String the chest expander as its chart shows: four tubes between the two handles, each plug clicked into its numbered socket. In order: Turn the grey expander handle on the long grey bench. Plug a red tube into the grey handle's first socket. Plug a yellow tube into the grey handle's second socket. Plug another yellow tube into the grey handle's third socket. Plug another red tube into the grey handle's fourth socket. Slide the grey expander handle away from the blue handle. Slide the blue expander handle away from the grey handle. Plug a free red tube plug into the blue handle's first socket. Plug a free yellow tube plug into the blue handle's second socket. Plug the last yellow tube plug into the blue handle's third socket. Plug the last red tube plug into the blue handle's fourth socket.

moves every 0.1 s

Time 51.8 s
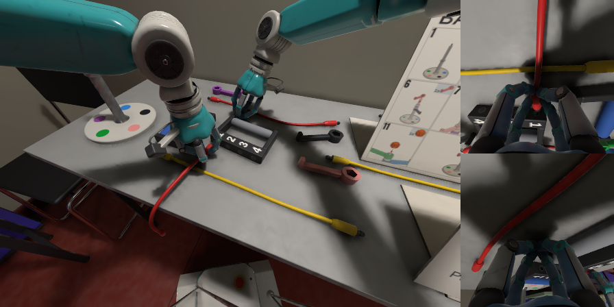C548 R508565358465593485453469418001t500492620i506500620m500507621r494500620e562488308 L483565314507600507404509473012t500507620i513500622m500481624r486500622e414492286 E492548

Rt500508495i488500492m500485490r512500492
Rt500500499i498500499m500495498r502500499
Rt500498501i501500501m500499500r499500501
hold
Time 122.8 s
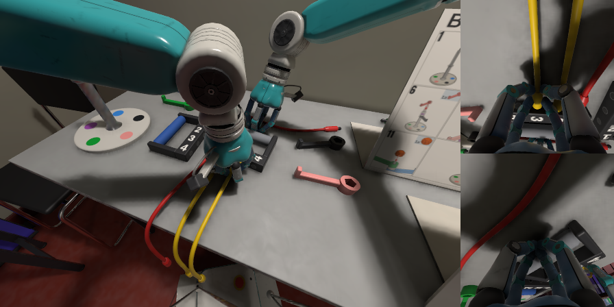C548 R518564340475595479453469417000t500492623i508500623m500503619r492500622e582482310 L501565303510599510405513471015t500513622i512500622m500484622r483500622e427491289 E492548

R497501492i494500497m500502501 L503497506
R497502492 L503497507
R497502491 L503497507
R497502491
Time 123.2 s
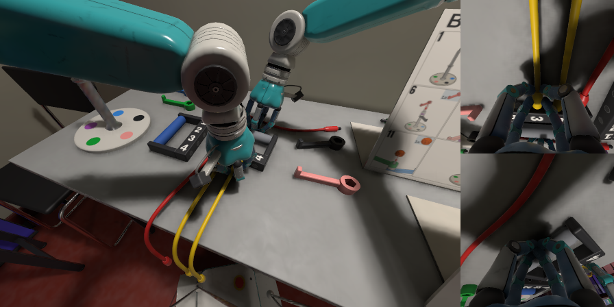C548 R518564339475595480452470417000t500492623i509500623m500500617r491500622e583482310 L502565303510599510405513471016t500514622i512500622m500484622r483500622e428491289 E492548

hold
hold
hold
R496502491i493500496 L502497507
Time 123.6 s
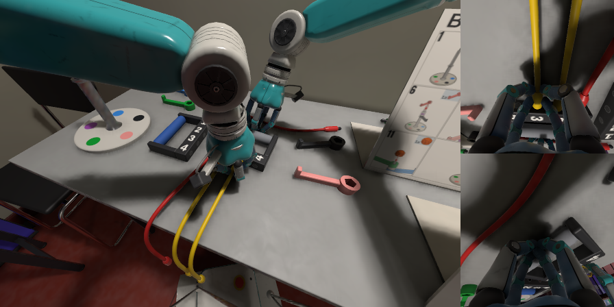C548 R518564339476595480452470417000t500492623i509500623m500500617r491500622e583482310 L502565303510599510405513471016t500514622i512500622m500484622r483500622e428491289 E492548

R495502490 L503497508502498500500
R495502489 L503496508
R495502489r507500496 L503496508
R495502489 L503496508502499499500
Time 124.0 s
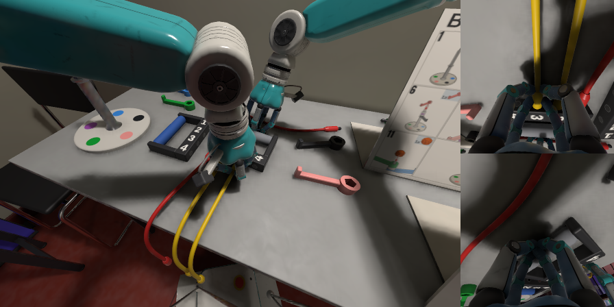C548 R517564339476595480452470417000t500491623i509500623m500500617r491500622e583482310 L502565304510599510405512470016t500514622i512500622m500484622r483500622e429491289 E492548

hold
Ri492500496 L502497508502499499500
hold
hold
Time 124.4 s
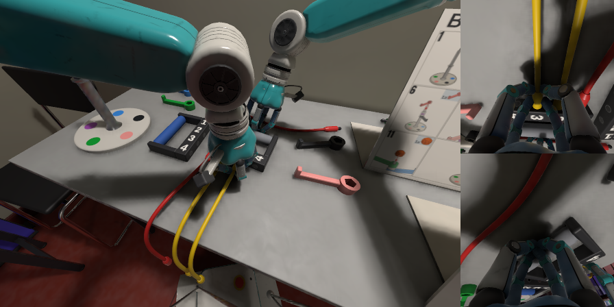C548 R518564339476595480452471417000t500491623i509500623m500500617r491500622e583481310 L502566304510599510406512469016t500514622i512500622m500484622r483500622e429491289 E492548

L502496508
R496502492 L502496507
R499501498r508500496 L501497504500500500500
R502500504 L500498501t500481488i474500481m500528481r526500483
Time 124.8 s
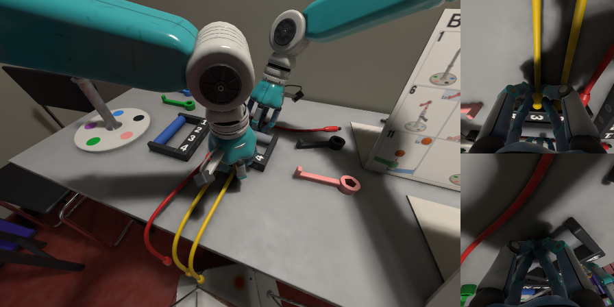C548 R518564339476595479453470417000t500492623i509500623m500500617r491500622e583482310 L503565304510599510406512469016t500514622i512500622m500484622r483500622e429491289 E492548

R505499509m500505503 L499499497t500485492i479500487m500522487r521500488
R506499509e497498501 L498499495t500487493i482500489m500520489r519500490
R503498505 L499499496t500496497i493500495m500509495r509500495
Lt500507500i507500500m500496500r497500500
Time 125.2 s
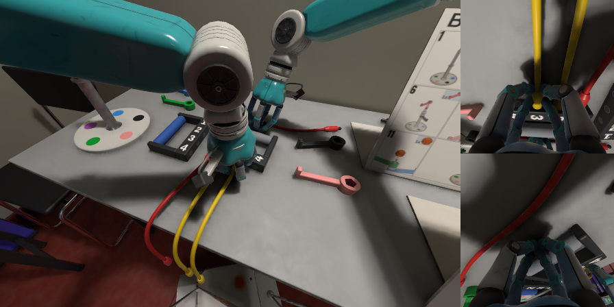C548 R519564342476595478453469417000t500492623i509500623m500502618r491500622e582482310 L502565303510599510406512469017t500514623i513500622m500484623r483500622e429491289 E492548

Ri491500496 Lt500510501i512500501m500492501r492500501
Lt500511501i513500501m500491500r492500501
Lt500507501i509500501m500492500r493500501
Lt500502500i504500500m500497500r494500501
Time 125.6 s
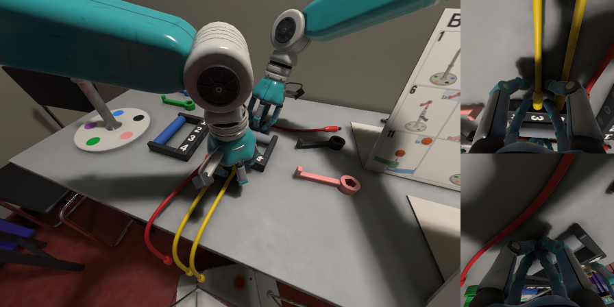C548 R519564342476595478453469417000t500492623i509500624m500503618r491500622e582482310 L502565303510599510406512469036t500525623i524500623m500476623r477500623e429492289 E492548

Lr495500501
R500492499 L499492499i499500500
R500480499 L499481498
R500468498501500500500 L494471497501500500500t500505500i504500500m500496500r495500500
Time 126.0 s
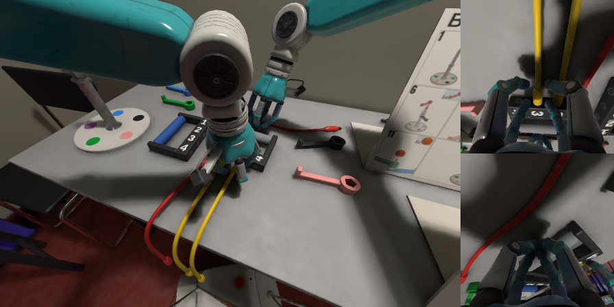C548 R519560342476595479453469417000t500492623i509500624m500503618r491500622e583479310 L502562303510599510406512469037t500525623i525500623m500475623r473500623e428490289 E492548

R500460494501499500500 L485465494502500500500r497500500e481478506
R501456487506496500500r507500497 L470466493505499500500t500504500m500496500r498500500
R501455479515491499500 L454473491508499499500
R502452472522487499500e528453495 L444478489510500498500
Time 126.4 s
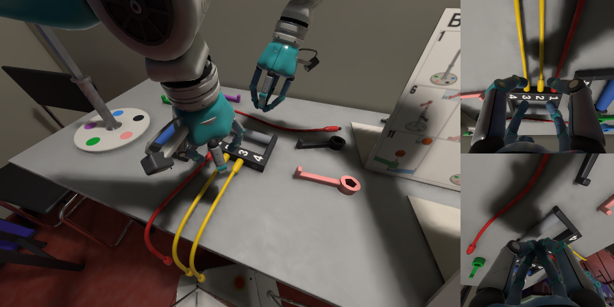C548 R520543337477597488458479412000t500492623i509500623m500503619r491500623e592466311 L490549301511598517406515469045t500530623i529500623m500471623r470500623e414481290 E492548

R502447467524485499500 L440480488510500499500
R506445465523485499500 L440481487506499501500
R511444466524485499500 L440481487500499504500
R516445467519485497500 L443482486495500505500
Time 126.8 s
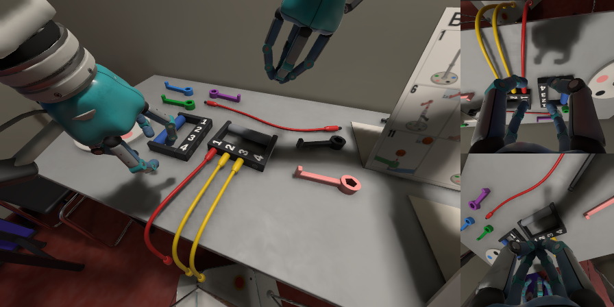C548 R523520325478596519479514403000t500492623i508500623m500504619r491500623e603446306 L464540296509596526406517470046t500530623i529500623m500470623r470500623e388473281 E492548

R521446469508485493500e520459479 L447484486494500506500e462469472
R526448472501485490500 L456487488495499506500
R531449474498486489500 L468490492496499504500
R534453476498486490500 L482494495497500502500
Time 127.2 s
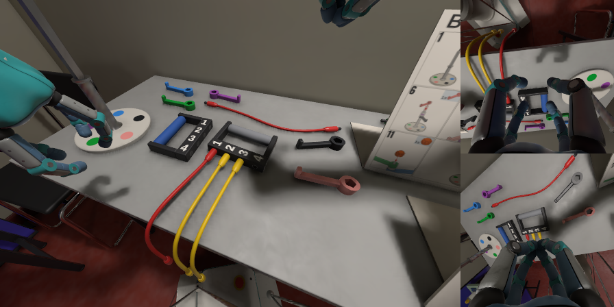C548 R534498313485596523502523403000t500492623i508500623m500506620r492500622e612431295 L444535291502598518405508469046t500530623i529500623m500470623r470500623e375462270 E492548

R533456477498487490500 L493496498
R527464481497489491500
R519473487497492494500 L500499500
R511484492498496497500
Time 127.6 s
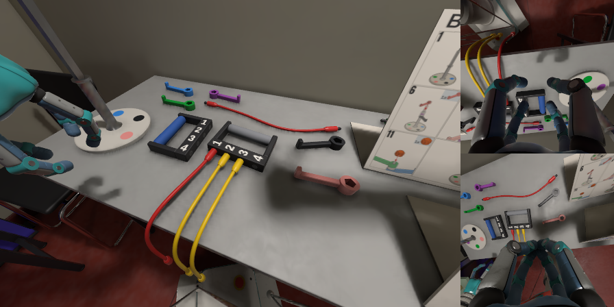C548 R545483305493598519519520404000t500492622i508500623m500506620r492500622e621424284 L442535290502598517405507469046t500530623i529500623m500470623r470500623e373461269 E492548

R505493496499498498500
hold
hold
hold
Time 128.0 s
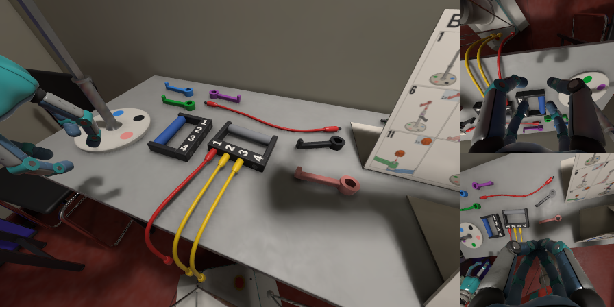C548 R547481304495598518521519404000t500492622i508500623m500506620r492500622e621424283 L442535290502599517405507469046t500530623i529500623m500470623r470500623e374461269 E492548

hold
Ri493500496 B500500498
B500500491
B499500480
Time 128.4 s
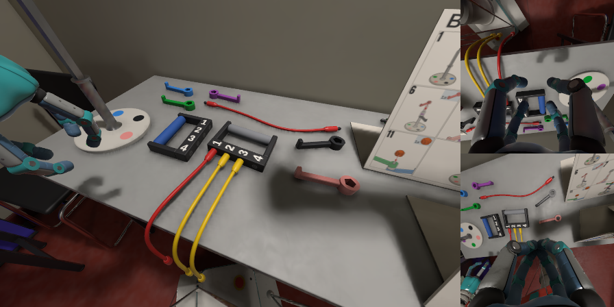C548 R547482304495598518521519404000t500492622i508500623m500506620r492500622e621424283 L443535290502599517405507469046t500530623i529500623m500470623r470500623e374461269 E492548

B499500468
R501498497 B499499459
L501499500 B499498450
Rr506500497 B498496442
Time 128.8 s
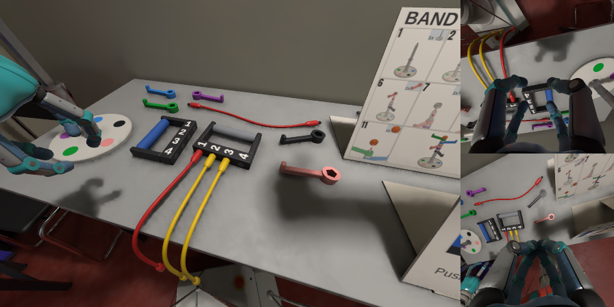C548 R547481304495598518521519404000t500492622i508500623m500506620r492500622e621424284 L443535290502598517405507469046t500530623i529500623m500470623r470500623e374462269 E492548

B498495436
R501499499 B498493430
B498491424
R501499500 L501499501 B498489420
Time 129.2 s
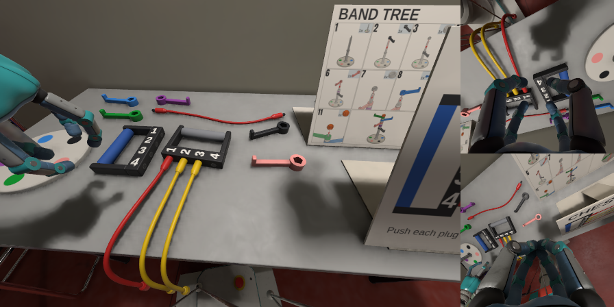C548 R547482304495598518521519404000t500492622i508500623m500506620r492500622e621424283 L443535290502598517405507469046t500530623i529500623m500470623r470500623e374462269 E492548

B497487419
B496484422
B496481422
B496479423
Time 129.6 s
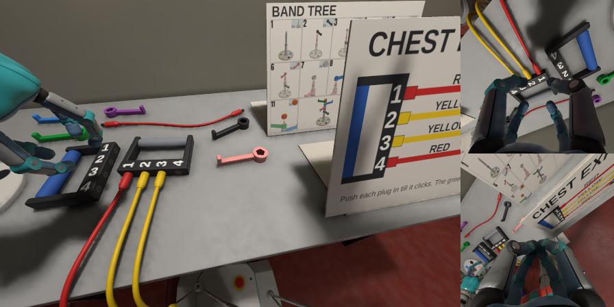C548 R547481304495598518521519404000t500492622i508500623m500506620r492500622e622424283 L443535291502598517405507469046t500530623i529500623m500470623r470500623e374462270 E492548

Ri494500496 B496476427
B496474431
B497471435
R500499500r505500497 B499469438
